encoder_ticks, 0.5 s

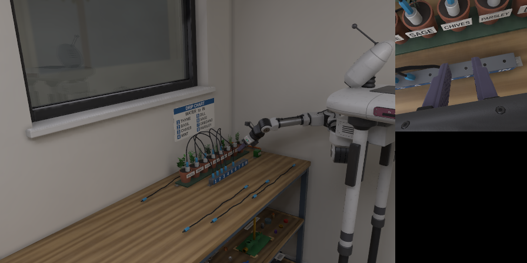R joints 57 100 -92 111 65 -54 53, 851 26 998, 66 15 -73, 23 -97 0, 29. Torso joints 651. Base. Camera -434 1386 1660, 75 -60 -28, -63 -77 -3
2694,3190,996,3315,2793,1434,2653,29,651,0,0,2048

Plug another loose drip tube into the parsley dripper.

2796,3224,1035,3302,3137,1343,2226,29,651,0,0,2048
